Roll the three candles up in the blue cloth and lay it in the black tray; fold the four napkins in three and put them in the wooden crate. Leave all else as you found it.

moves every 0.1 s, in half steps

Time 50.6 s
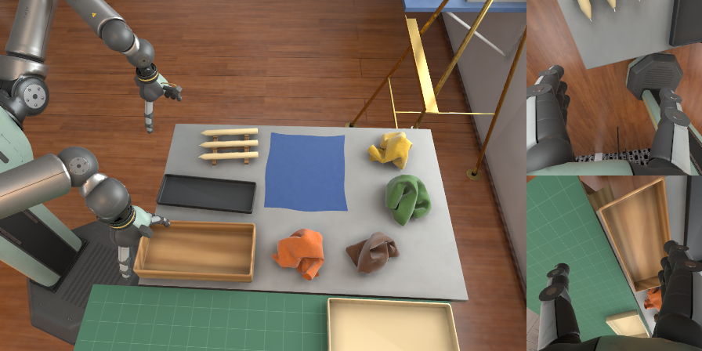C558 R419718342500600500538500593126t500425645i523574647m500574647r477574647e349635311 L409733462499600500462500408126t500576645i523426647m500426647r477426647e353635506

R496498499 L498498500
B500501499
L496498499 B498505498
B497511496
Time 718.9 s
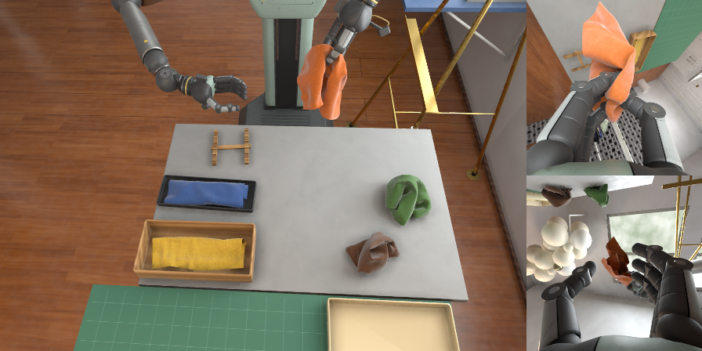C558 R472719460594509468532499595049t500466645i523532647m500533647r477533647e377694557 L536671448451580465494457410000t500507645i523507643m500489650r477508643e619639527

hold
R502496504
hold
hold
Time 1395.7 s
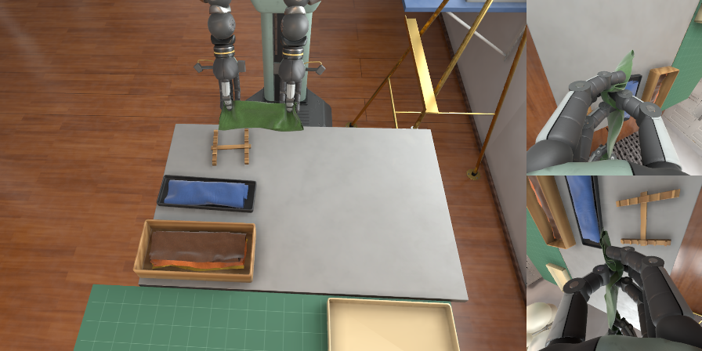C558 R466722457502588452506548588000t500496644i523499643m500511649r477498643e410647539 L511723454492588454494453412000t500501644i523505643m500484649r477506643e583644517

L500496500
hold
hold
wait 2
R504498502 L504500502
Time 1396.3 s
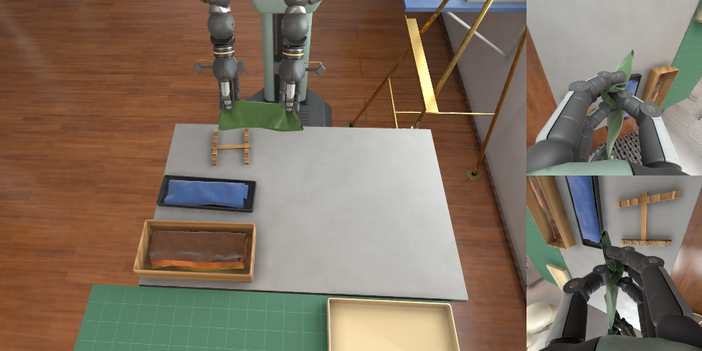C558 R466722457502588452506548588000t500496644i523499643m500511649r477498643e409647539 L511722454492588454494453412000t500501644i523505643m500484649r477506643e582644518

L506500502
R504498502
hold
hold
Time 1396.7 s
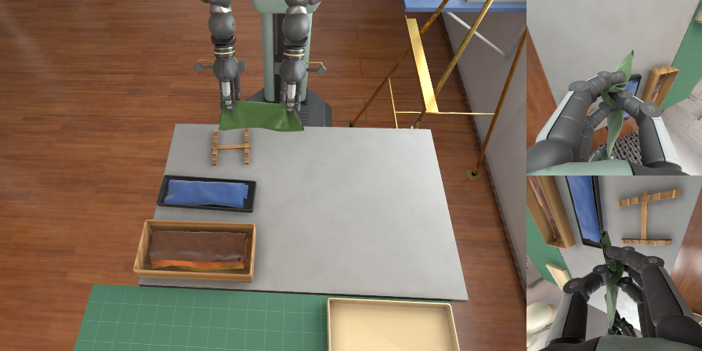C558 R466722457502588452506548588000t500496644i523499643m500511649r477498643e410647539 L511723454492588454494453412000t500501644i523505643m500484649r477506643e583644518

hold
hold
B504498500
B510495500
B518491500
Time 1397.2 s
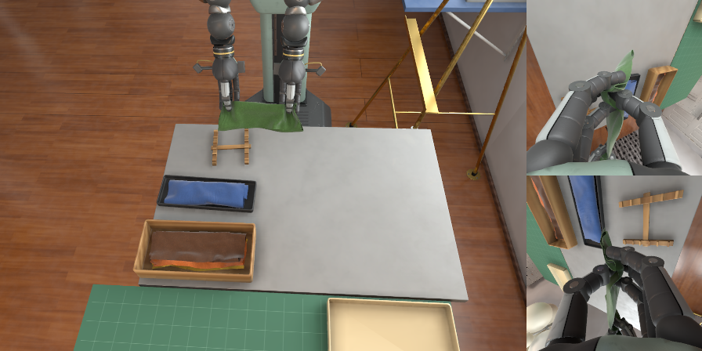C558 R465722455502588452506548588000t500496644i523499643m500511649r477498643e409647537 L510722452492588453494453412000t500501644i523505643m500484649r477506643e582644516

R498502498502500500500 L498502498 B525487500
B532484500
R498500500 B538481500
B543479500
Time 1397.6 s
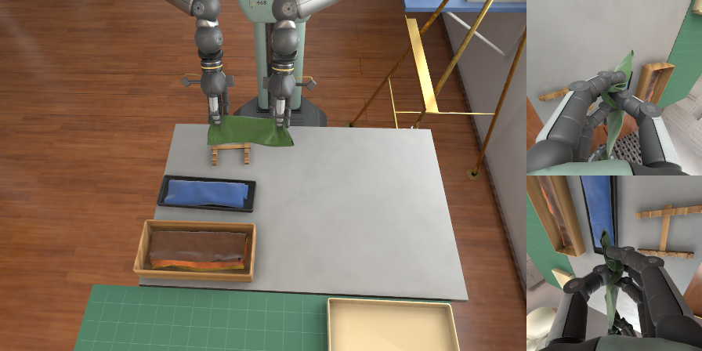C558 R458722443502588453506547588000t500496644i523499643m500511649r477498643e402647524 L503723440492588454494453412000t500501644i523505643m500484649r477506643e575644503

B547476500
B549475499
B553473499
B555472500
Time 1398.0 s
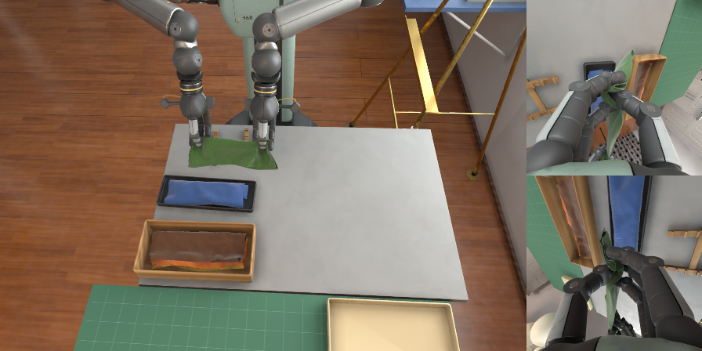C558 R444722419502588453506547588000t500496644i523499643m500511649r477498643e389647503 L489722416492588454494453412000t500501644i523505643m500484649r477506643e562644482

B555472500
B554473500
B552474500
B550475500
